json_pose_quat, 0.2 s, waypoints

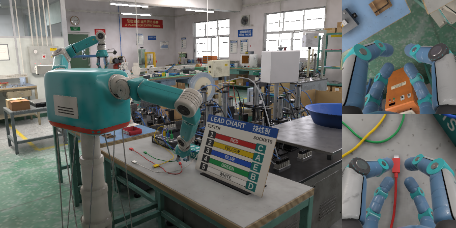R 319 -363 50, 51 50 -70, 16 -86 -49, 25, tips 0 -19 123, 19 0 123, 0 19 123, -19 0 123. L 426 356 511, 0 -1 -100, 1 -100 1, 24, tips 0 19 123, 19 0 123, 0 -19 123, -19 0 123. Base. Camera -964 -1273 628, 78 59 -21, 60 -80 -2
{"right": {"position": [0.319, -0.363, 0.050], "rotation": [0.269, -0.922, -0.005, -0.277], "gripper": 0.025, "thumb": [0.000, -0.019, 0.123], "index": [0.019, 0.000, 0.123], "middle": [0.000, 0.019, 0.123], "ring": [-0.019, 0.000, 0.123]}, "left": {"position": [0.426, 0.356, 0.511], "rotation": [0.005, 1.000, 0.003, 0.000], "gripper": 0.024, "thumb": [0.000, 0.019, 0.123], "index": [0.019, 0.000, 0.123], "middle": [0.000, -0.019, 0.123], "ring": [-0.019, 0.000, 0.123]}, "base": [0.000, 0.000, 0.000]}

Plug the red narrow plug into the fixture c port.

{"right": {"position": [0.318, -0.357, 0.032], "rotation": [0.268, -0.922, -0.001, -0.278], "index": [0.018, 0.000, 0.123], "ring": [-0.020, 0.000, 0.123]}, "left": {"thumb": [0.000, 0.018, 0.123]}}
